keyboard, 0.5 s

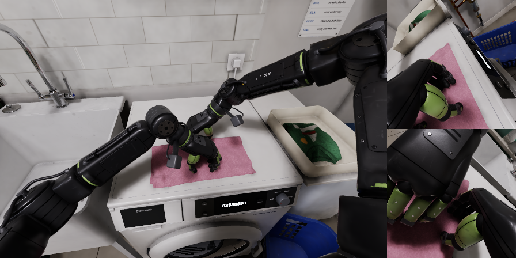R 16 447 410, 0 100 0, -99 0 -16, 39, tips 15 20 124, 21 74 125, 4 74 125, -12 74 122, -28 76 109. L 30 446 308, 0 100 0, -99 0 -17, 39, tips 15 -20 124, 21 -74 125, 4 -74 125, -13 -74 122, -28 -77 109. Base. Head -18 42. Camera 1316, 0 67 74, 100 0 0

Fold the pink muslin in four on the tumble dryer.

R> a1 f3 x1 L> f2
